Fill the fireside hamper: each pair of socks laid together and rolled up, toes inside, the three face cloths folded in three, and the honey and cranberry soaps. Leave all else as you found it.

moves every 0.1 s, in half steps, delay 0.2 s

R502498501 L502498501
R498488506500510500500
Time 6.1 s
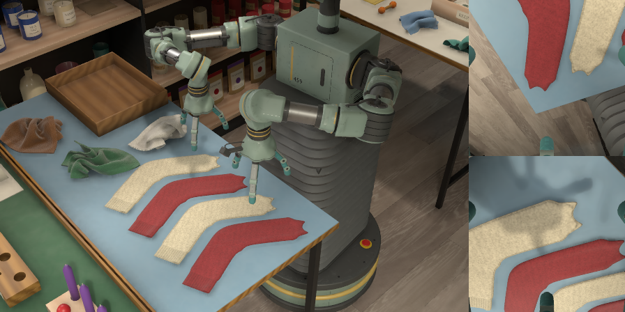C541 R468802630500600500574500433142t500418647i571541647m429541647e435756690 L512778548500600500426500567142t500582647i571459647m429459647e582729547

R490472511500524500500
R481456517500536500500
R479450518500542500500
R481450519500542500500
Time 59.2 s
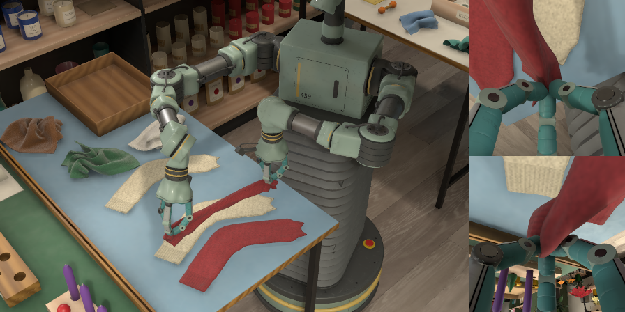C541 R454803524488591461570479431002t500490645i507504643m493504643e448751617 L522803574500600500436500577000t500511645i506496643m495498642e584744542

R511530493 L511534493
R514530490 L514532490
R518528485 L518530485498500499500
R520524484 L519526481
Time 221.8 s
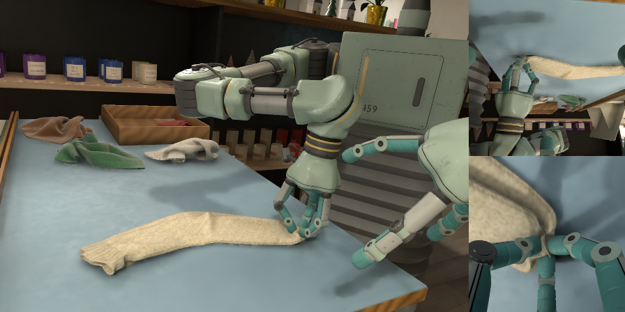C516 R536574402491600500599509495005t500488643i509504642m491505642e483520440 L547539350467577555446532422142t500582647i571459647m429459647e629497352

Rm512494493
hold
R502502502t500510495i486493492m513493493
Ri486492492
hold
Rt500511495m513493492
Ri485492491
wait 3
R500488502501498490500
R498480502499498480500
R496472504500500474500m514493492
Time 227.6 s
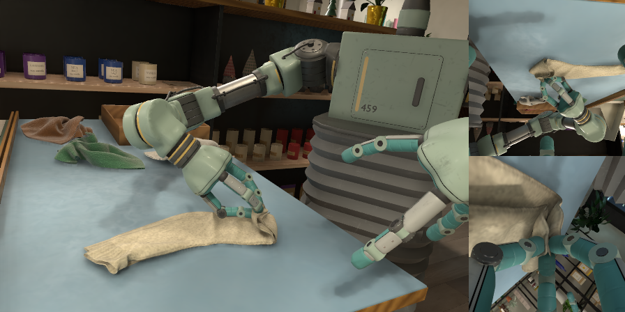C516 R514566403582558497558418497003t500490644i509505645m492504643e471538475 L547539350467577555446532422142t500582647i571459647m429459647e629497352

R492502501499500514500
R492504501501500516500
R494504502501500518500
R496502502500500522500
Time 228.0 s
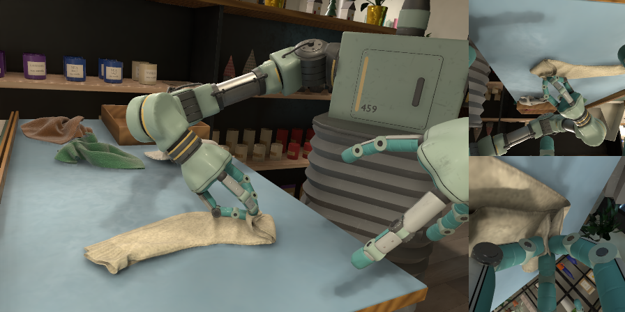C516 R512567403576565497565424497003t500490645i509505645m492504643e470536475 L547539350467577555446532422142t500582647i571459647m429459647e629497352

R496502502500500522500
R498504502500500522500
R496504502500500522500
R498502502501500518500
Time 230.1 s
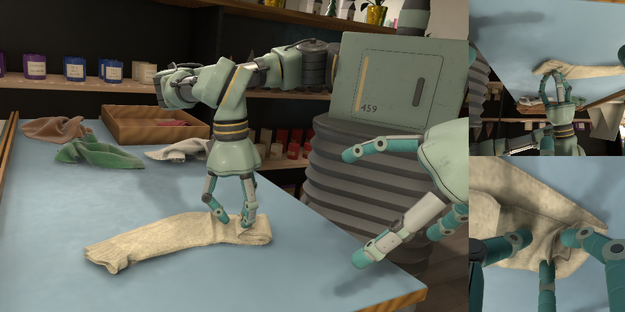C516 R508570403516599499599484495036t500474647i522513647m478513646e468523467 L547539350467577555446532422142t500582647i571459647m429459647e629497352

R504496500502500530500
Rm499500500
hold
Rm498500500
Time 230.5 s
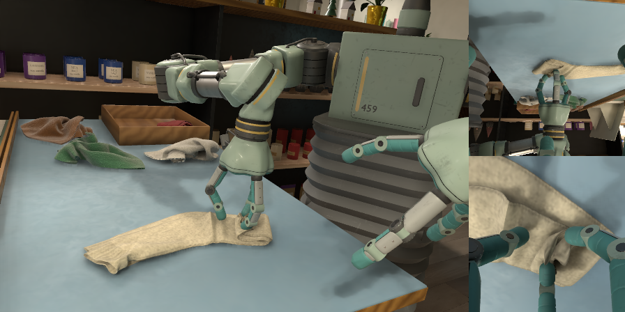C516 R507570403494600500600506495042t500471647i525515647m475514646e470517460 L547539350467577555446532422142t500582647i571459647m429459647e629497352

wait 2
R502496502t500499500i501500500m498501501
R502482502t500498500i502501500m498502501
R502464502m497502501
R502452502m499501500
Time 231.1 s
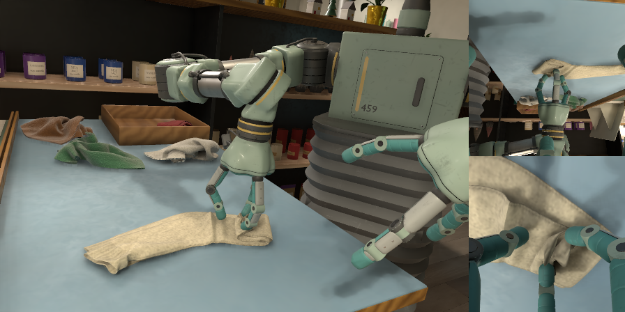C516 R507570403494600500600506495043t500471647i525515647m474515647e470517459 L547539350467577555446532422142t500582647i571459647m429459647e629497352

R504450502500498502500t500496500i503502500m497502500
R516460501502500506500t500490500i508505500m493504500
R530472500501500512500
R540482499501500514500
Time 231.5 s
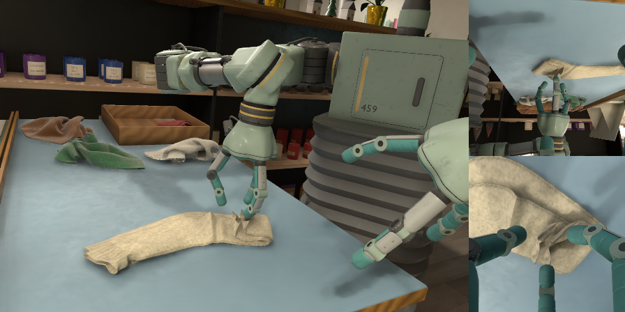C516 R508562403493600500600507495050t500467647i528516647m471517647e469512459 L547539350467577555446532422142t500582647i571459647m429459647e629497352

R542484499501498516500
R542484499501500516500e528472450
R542484501501500516500e527460452
R542484501501500514500e530456450
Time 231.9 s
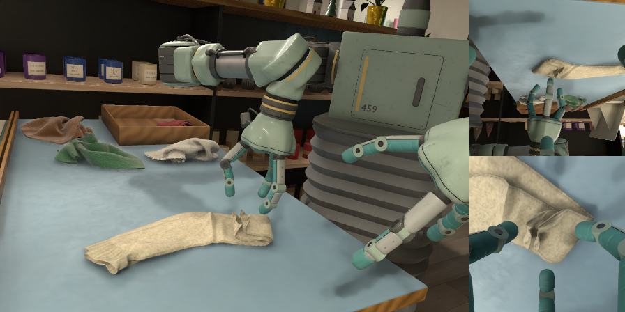C516 R514559403484599501599516496064t500459647i535520647m465520647e473508452 L547539350467577555446532422142t500582647i571459647m429459647e629497352

R540484501501500514500e531462454
R528488502e524478468 Le492502501
hold
hold
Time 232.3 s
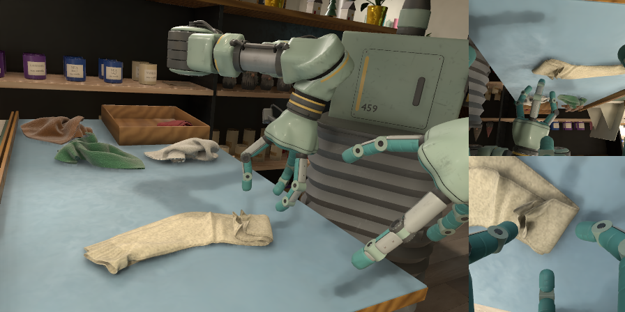C516 R521556402475597501597525496065t500459647i535520647m465520647e478500443 L547539350467577555446532422142t500582647i571459647m429459647e629497352

L500496504
hold
R502500502500500502500i499499500m501499500
R512512499501498514500t500504499i494496498m506496498e524488472
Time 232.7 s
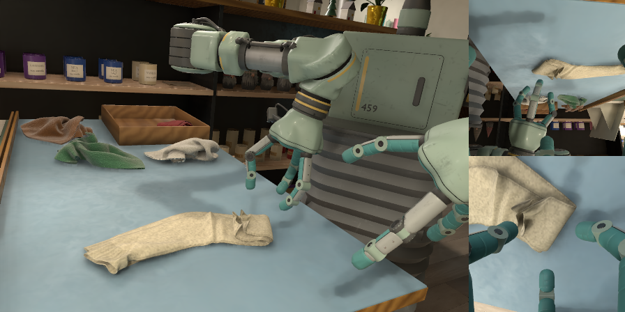C516 R522556403474597502596526495065t500459647i535520647m465520647e479499441 L547539350467577555446532422142t500582647i571459647m429459647e629497352

R522528498500496528500t500503500i498499500m502499500e546476447
R528538496501496540500t500505499i494496498m507496498e572468425
R526536498499496540500t500500501i501501500m498501500e579472425
R518524499500498528500e556484450
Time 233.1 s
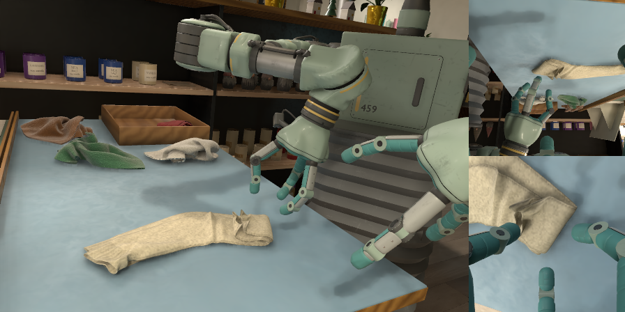C516 R524559402464593502593536497058t500462646i532518646m469518646e483497437 L547539350467577555446532422142t500582647i571459647m429459647e629497352

Ri503502501e524492480
hold
R498498504
hold
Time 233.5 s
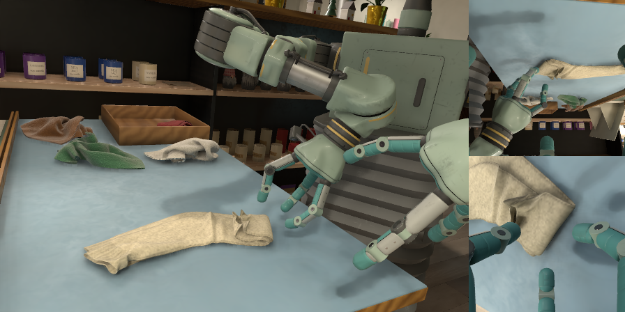C516 R526563401450586501586550498059t500462647i532519646m468518646e494493427 L547539350466577555446532422142t500582647i571459647m429459647e629497352

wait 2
R500500502
R498504502
R496508502
R496510502
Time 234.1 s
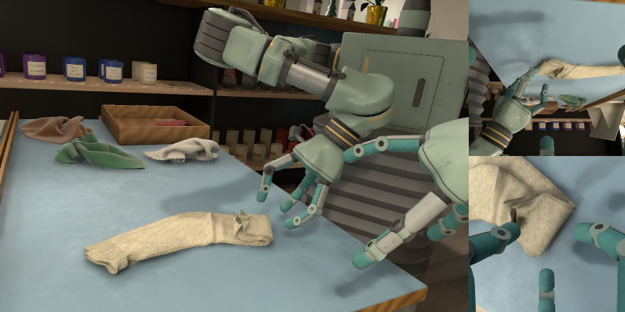C516 R526564402450587501587550498060t500462647i533519647m467519646e493493427 L547539350466577555446532422142t500582647i571459647m429459647e629497352

R498512502e502502498
R498512504
R498510504
R498510504
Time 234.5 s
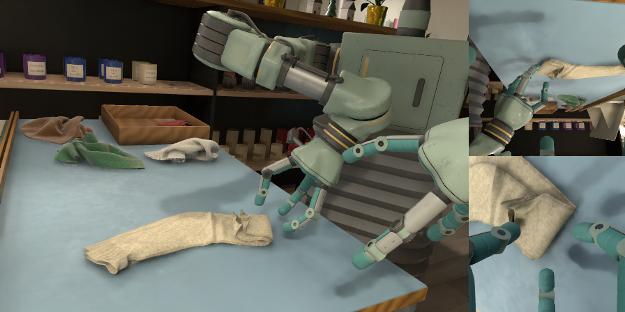C516 R525566402450587501587550498060t500462647i533519647m467519646e493494427 L547539350467577555446532422142t500582647i571459647m429459647e629497352

R496512502
R496512502
R496512502
R498510502
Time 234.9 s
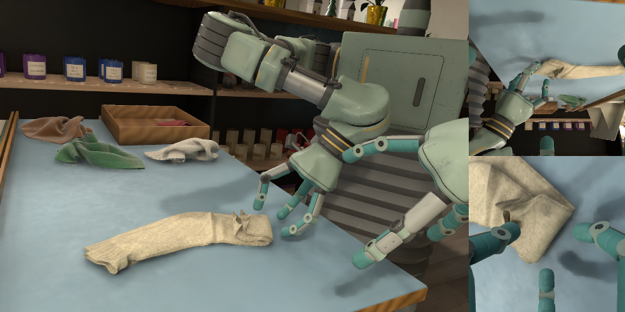C516 R525568402450587501587550498060t500462647i533519647m467519646e493495427 L547539350467577555446532422142t500582647i571459647m429459647e629497352

R498510502
hold
hold
hold
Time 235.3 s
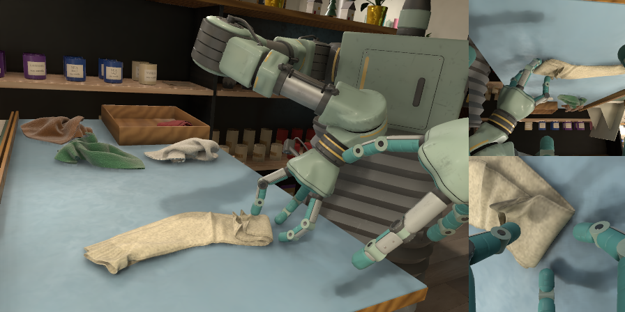C516 R524571402450587501587550498060t500462647i533519647m467519646e493497427 L547539350467577555446532422142t500582647i571459647m429459647e629497352

R494498504498500494500
R488498503499500488500
R484498503499502484500
R484500503499500484500t500505499i497498500m503499500e464506533
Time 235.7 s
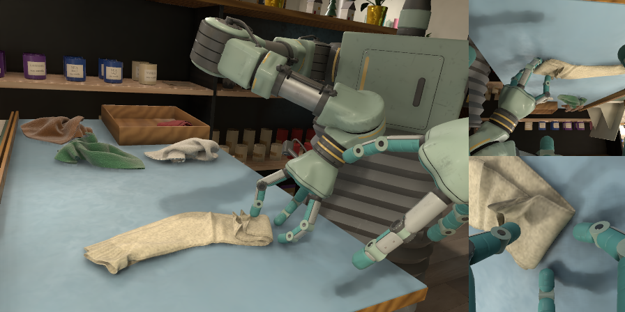C516 R524571402452587501587548498060t500462647i533519647m467519646e492497428 L547539350466577555446532422142t500582647i571459647m429459647e629497352

R488500503499500486500i496497500m504498500
R490500503499500488500
R492502503499500488500t500501500i499499500m501500500
R490500503499500488500t500505499i494497498m505497499
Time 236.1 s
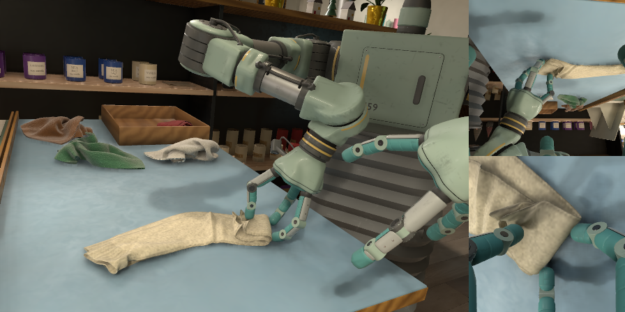C516 R521571402460592501592540498053t500466646i530517646m470517646e486498434 L547539350466577555446532422142t500582647i571459647m429459647e629497352

R492498501t500504500i496498500m503498500
R492500503500500494500m503498501
R494500502500500494500t500503501i498499501m503498501
R492500501500500494500t500504501i497498501m507496501
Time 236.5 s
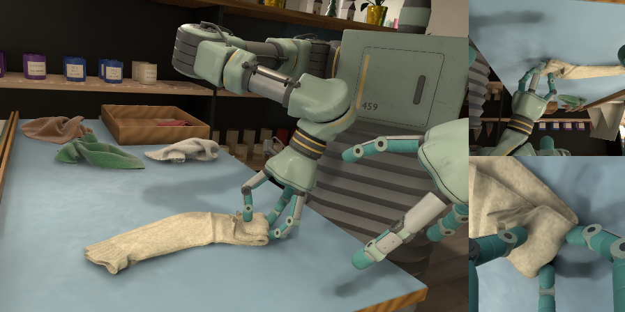C516 R519572402466594500594534497044t500470646i526515646m473515646e482500438 L547539350467577555446532422142t500582647i571459647m429459647e629497352

R492498501t500504500i496498500m504498500
R494500502t500505500i495498500m505497500
R494500502t500505500i495497500m504498500
Rt500504499i495497498m506496498
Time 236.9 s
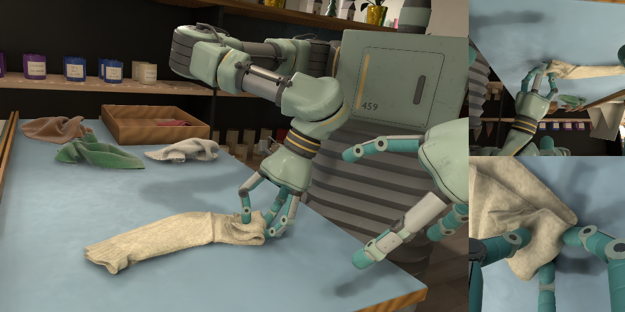C516 R518572402469595501595531498036t500474647i523513647m478513647e480501440 L547539350467577555446532422142t500582647i571459647m429459647e629497352

R496498502t500508497i489494495m512493495
Rt500511496i487492494m514492494
Rm512493494
R500498502t500507498i492495497
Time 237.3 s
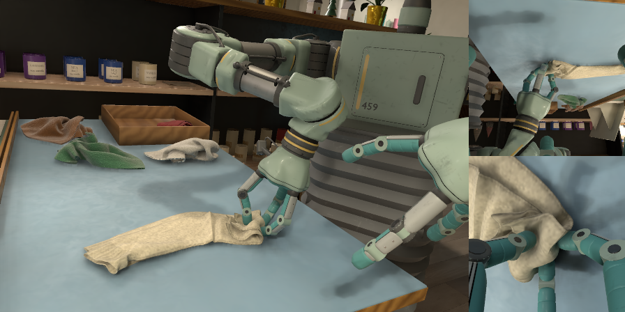C516 R517572402469595501595531498019t500481645i515509644m486508644e480501441 L547539350467577555446532422142t500582647i571459647m429459647e629497352

Rt500506498m507496497
R498500502i494496497
Rt500507497
Ri493496497m507496497
hold
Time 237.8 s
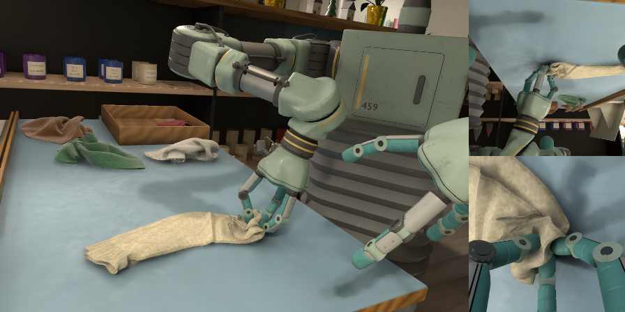C516 R517572402469595501595531498009t500485645i510506643m491505643e480501441 L547539350467577555446532422142t500582647i571459647m429459647e629497352

Rt500507497
Rm507495496
Rt500508497
hold
Rm508495496
hold
Ri492495496
hold
Rt500508496
R502492504499500492500
R506480506499500480500
R507468509500500470500
R510462507498500466500
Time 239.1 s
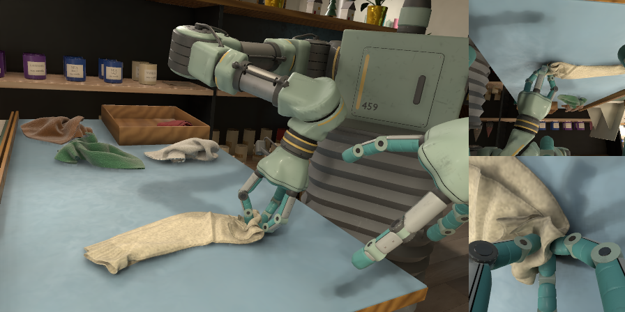C516 R517572402470595500595530498008t500485645i509506644m491505644e479501442 L547539350467577555446532422142t500582647i571459647m429459647e629497352

R512464507499500464500
R516472507499500464500
R518478507501500464500
R520482507498500466500
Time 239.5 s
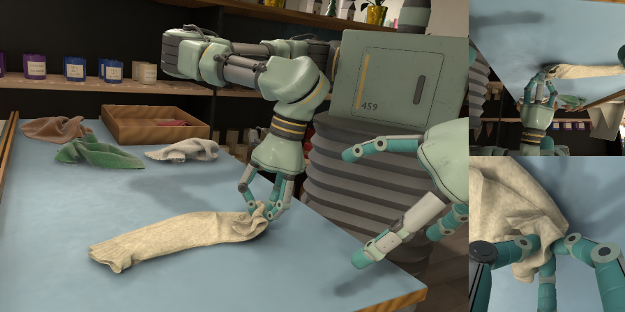C516 R519567403489599500599511497007t500486645i509506644m492505644e473502450 L547539350467577555446532422142t500582647i571459647m429459647e629497352

R518484505498500466500
R520484507498500466500
R518484507500500466500
R518484507498500466500
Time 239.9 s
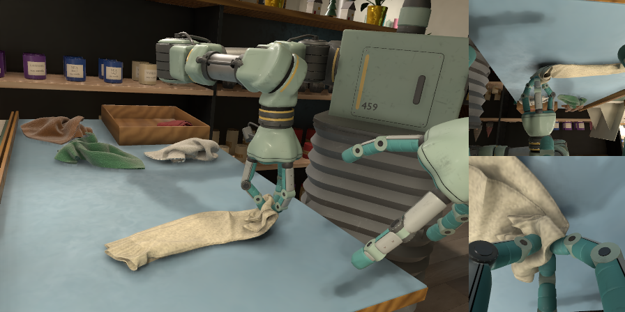C516 R523564404511599499599489497007t500486645i509506644m492505644e470507457 L547539350467577555446532422142t500582647i571459647m429459647e629497352

R514486505498500466500
R508492505499500464500t500508497
R500494502501500464500
R496498502500500466500m508494495
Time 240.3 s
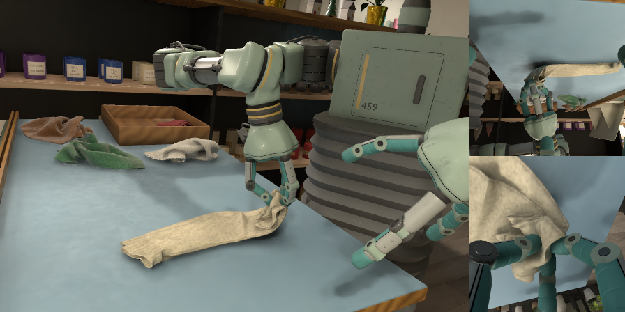C516 R526561405532595499595468498007t500486645i509506644m492506644e468512463 L547539350467577555446532422142t500582647i571459647m429459647e629497352

R496496502498500466500m509494495
R498498502498500466500t500508496
R498498502498500466500
R498498502498500466500
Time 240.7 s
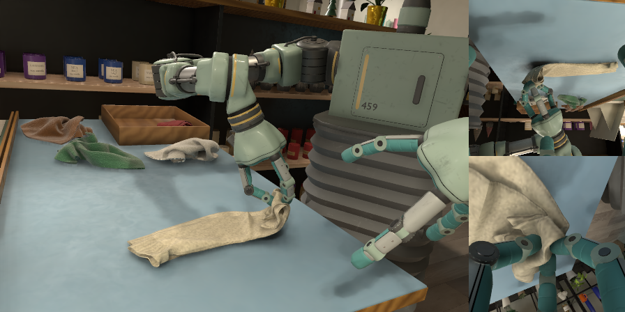C516 R526560405552585499585448498007t500487645i509506644m492506644e466518469 L547539350467577555446532422142t500582647i571459647m429459647e629497352

R490498501499500464500i492494495
R476500500501496462500
R464502499501494460500
R460504499501492458500
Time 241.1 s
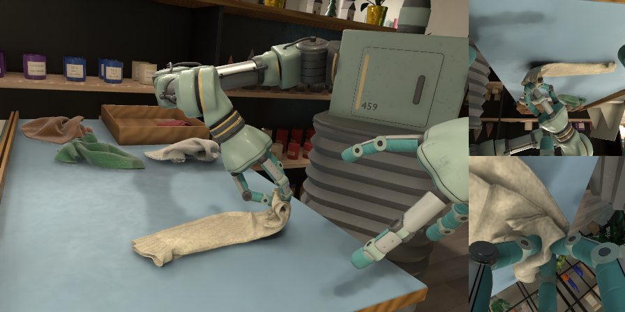C516 R526560405570572498572430498007t500487645i509506644m492506644e466523474 L547539350467577555446532422142t500582647i571459647m429459647e629497352

R468502500498492466500
R484500501
R496498502498498494500
hold
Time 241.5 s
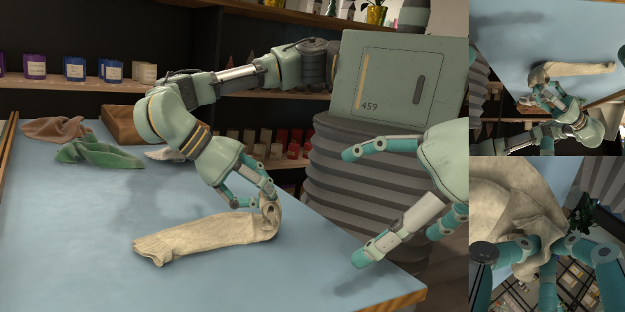C516 R519560405585552501552415501007t500487645i509506644m492506644e468528475 L547539350467577555446532422142t500582647i571459647m429459647e629497352

hold
hold
R500498502
R496498500500498500500
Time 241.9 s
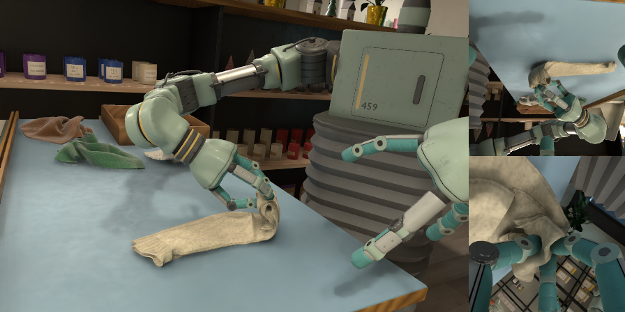C516 R519560405587549502549413502007t500487645i509506644m492506644e468528474 L547539350467577555446532422142t500582647i571459647m429459647e629497352

R492500499500496500500
R490500499502494498500
R488500499500494498500
R488498499500494498500
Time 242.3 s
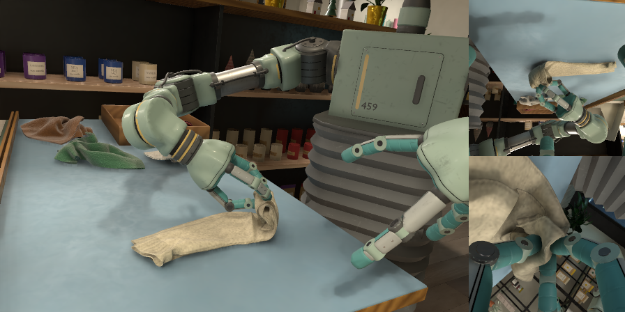C516 R517561405587549503549413502007t500487645i509506644m492506644e468528474 L547539350467577555446532422142t500582647i571459647m429459647e629497352

R490500499500494500500
R490500499500494500500
R490500499500494500500
R488498499500496498500
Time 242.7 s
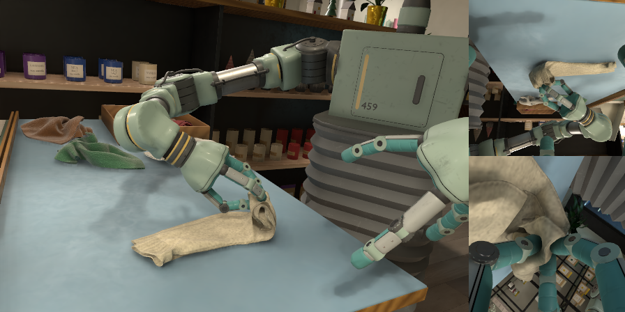C516 R515561404587548507548412504007t500487645i509506644m492506644e468527471 L547539350467577555446532422142t500582647i571459647m429459647e629497352

R490500499500496498500
R490500499500496498500
R490500499500494502500
R490500499500492504500
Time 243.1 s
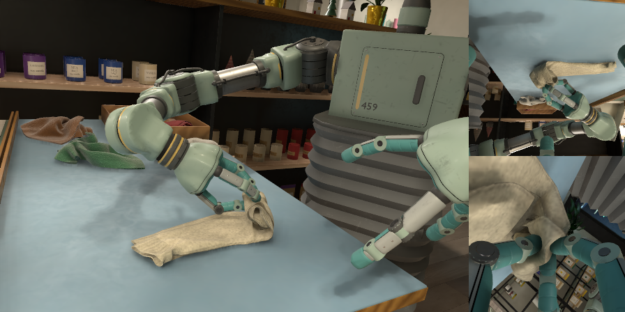C516 R512562404588547509547412505007t500487645i509506644m492506644e469526469 L547539350467577555446532422142t500582647i571459647m429459647e629497352

R490502499499492508500
R492502497499492508500
R492502499499492508500
R492502497497490508500
